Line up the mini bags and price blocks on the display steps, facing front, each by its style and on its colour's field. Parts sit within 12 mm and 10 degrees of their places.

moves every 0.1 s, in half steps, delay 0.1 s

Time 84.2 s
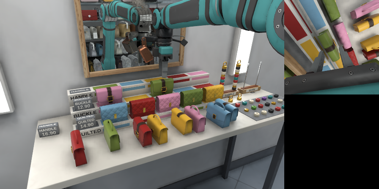C524 R523565452500600500507500400042

R530520420500574500500
R531528419500576500500
R531532419500576500500
R531532418500578500500
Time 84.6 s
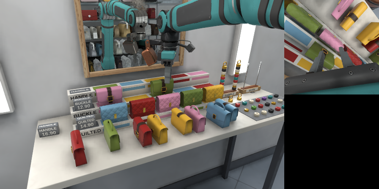C524 R527568441500600500471500404042

R530532419500578500500
R531532418500578500500
R531532418500576500500
R531532418500576500500
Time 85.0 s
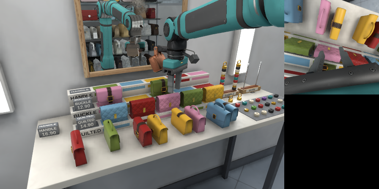C524 R532575426500600500429500429042

R530534422500568500500
R526538433500554500500
R518532450500536500500
R509522471
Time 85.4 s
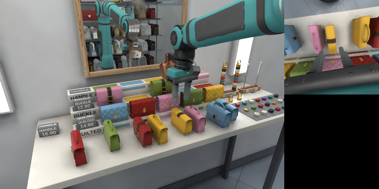C524 R536580416500600500411500454042

R505508485
hold
hold
R501498498
R501502498500500500503
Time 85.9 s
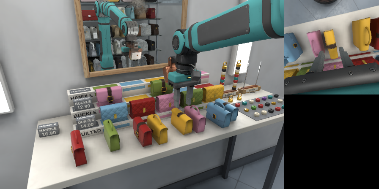C524 R537582414500600500409500459042

R501520498500502500500
R501544498
R501564498
R502572496
